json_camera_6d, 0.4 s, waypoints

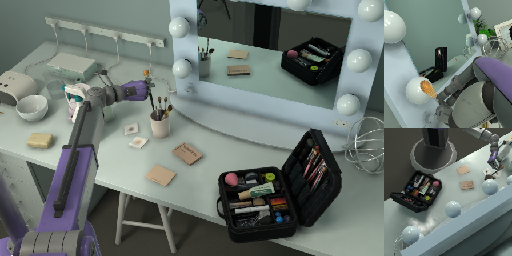R -174 -179 1773, 36 -26 90, 92 -4 -38, 6, tips 16 35 121, 23 57 122, 6 56 122, -8 29 64, -17 31 57. Camera 1290, -4 -74 -67
{"arm": {"position": [-0.174, -0.179, 1.773], "rotation": [-0.135, -0.964, -0.229, 0.925, -0.039, -0.378], "gripper": 0.006, "thumb": [0.016, 0.035, 0.121], "index": [0.023, 0.057, 0.122], "middle": [0.006, 0.056, 0.122], "ring": [-0.008, 0.029, 0.064], "little": [-0.017, 0.031, 0.057]}}

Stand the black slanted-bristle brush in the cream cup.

{"arm": {"position": [-0.171, -0.134, 1.805], "rotation": [-0.143, -0.967, -0.212, 0.904, -0.041, -0.425], "gripper": 0.000, "thumb": [0.017, 0.046, 0.118], "index": [0.022, 0.050, 0.121], "middle": [0.005, 0.052, 0.120], "ring": [-0.008, 0.029, 0.063], "little": [-0.017, 0.031, 0.057]}}
